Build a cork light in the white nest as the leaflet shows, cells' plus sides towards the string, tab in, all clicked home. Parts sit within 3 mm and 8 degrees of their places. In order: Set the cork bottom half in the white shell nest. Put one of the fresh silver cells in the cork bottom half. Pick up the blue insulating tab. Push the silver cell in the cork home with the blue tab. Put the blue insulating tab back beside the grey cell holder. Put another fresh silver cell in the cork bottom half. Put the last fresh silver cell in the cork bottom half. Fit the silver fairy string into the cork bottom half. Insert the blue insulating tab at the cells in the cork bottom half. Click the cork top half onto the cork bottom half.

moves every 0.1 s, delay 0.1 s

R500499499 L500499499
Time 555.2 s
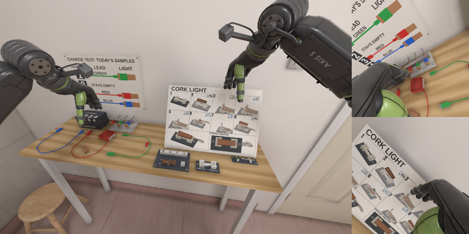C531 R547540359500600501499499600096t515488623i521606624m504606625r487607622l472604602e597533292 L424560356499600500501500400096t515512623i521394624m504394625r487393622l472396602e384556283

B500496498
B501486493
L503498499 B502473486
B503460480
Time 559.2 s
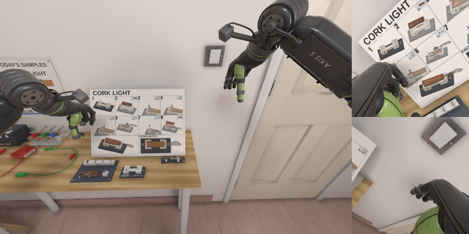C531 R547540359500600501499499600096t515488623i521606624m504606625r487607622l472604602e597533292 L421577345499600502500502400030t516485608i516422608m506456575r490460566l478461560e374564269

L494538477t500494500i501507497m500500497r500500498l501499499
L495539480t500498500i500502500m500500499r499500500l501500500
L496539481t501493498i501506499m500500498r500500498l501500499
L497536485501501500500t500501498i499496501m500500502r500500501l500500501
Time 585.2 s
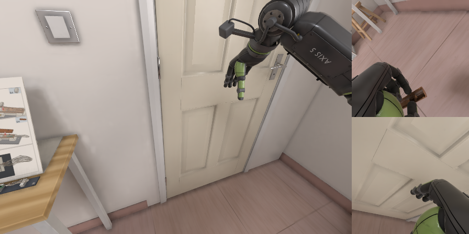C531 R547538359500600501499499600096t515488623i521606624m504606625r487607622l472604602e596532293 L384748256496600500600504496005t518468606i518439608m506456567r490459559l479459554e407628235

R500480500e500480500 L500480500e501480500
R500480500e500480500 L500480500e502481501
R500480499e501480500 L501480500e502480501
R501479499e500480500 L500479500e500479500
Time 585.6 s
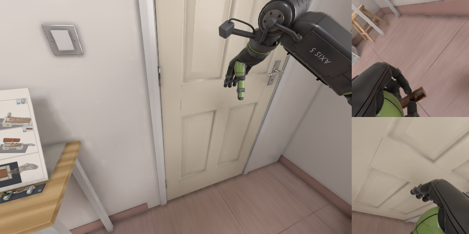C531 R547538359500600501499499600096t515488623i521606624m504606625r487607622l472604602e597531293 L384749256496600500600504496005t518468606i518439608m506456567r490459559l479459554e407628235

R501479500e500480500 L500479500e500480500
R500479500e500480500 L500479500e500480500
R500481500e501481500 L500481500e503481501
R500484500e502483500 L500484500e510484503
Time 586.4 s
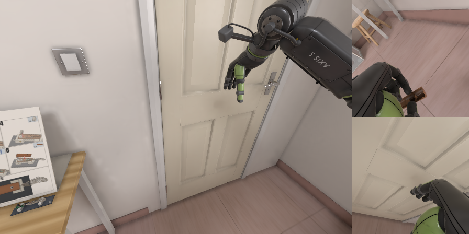C531 R547540359500600501499499600096t515488623i521606624m504606625r487607622l472604602e597533293 L384750256496600500600504496005t518468606i518439608m506456567r490459559l479459554e411630236

hold
R500498500
hold
B499502501
B497509505
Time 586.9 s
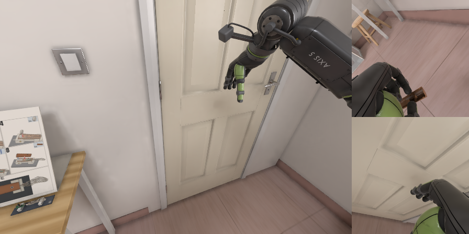C531 R547540359500600501499499600096t515488623i521606624m504606625r487607622l472604602e597533292 L384750256496600500600504496005t518468606i518439608m506456567r490459559l479459554e410630236

B494519512
B491531519
L498502500500500499500 B487541525
L499501500 B484549530
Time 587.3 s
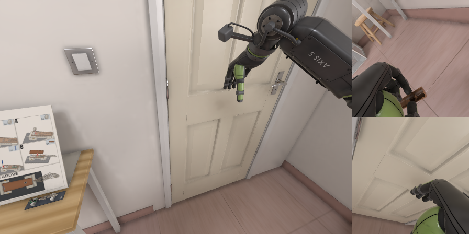C531 R547540359499600501499499600096t515488623i521606624m504606625r487607622l472604602e592533293 L383750256496600500600504496005t518468606i518439608m506456567r490459559l479459554e406630234

B482555534
B481559536
B479562538
B478564540
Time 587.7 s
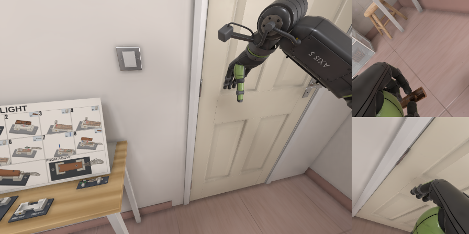C531 R547540359500600501499499600096t515488623i521606624m504606625r487607622l472604602e592533293 L384750256497600500600503496005t518468606i518439608m506456567r490459559l479459554e406630233

B479563539
B480560537
B482555534
B484549531
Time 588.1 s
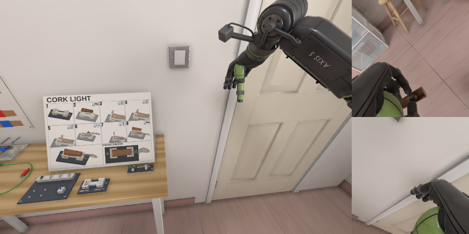C531 R547540359500600501499499600096t515488623i521606624m504606625r487607622l472604602e594533293 L385750256497600500600503496005t518468606i518439608m506456567r490459559l479459554e408630234

B487540525
B490531519
B493521513
B497510507
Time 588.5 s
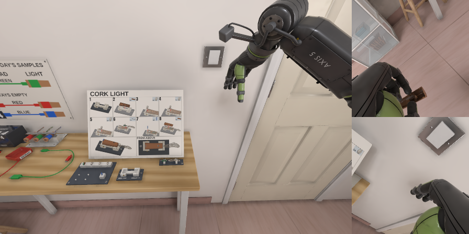C531 R548540359500600501499499600096t515488623i521606624m504606625r487607622l472604602e598533293 L385750256497600500600503496005t518468606i518439608m506456567r490459559l479459554e410630236

hold
hold
L500499500
hold
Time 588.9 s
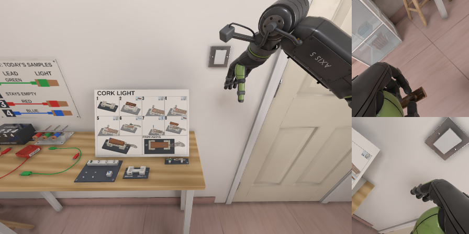C531 R547540359500600501499499600096t515488623i521606624m504606625r487607622l472604602e597533292 L384750256497600500600503496005t518468606i518439608m506456567r490459559l479459554e410630236

hold
hold
hold
hold
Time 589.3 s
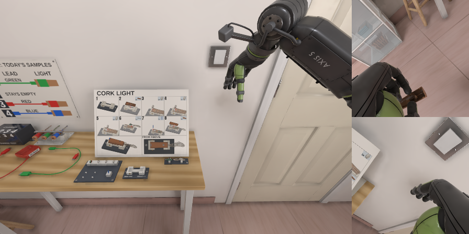C531 R547540359500600501499499600096t515488623i521606624m504606625r487607622l472604602e597533293 L384750256497600500600503496005t518468606i518439608m506456567r490459559l479459554e410630236

L498496501
L495492502
L491485503
L489479505
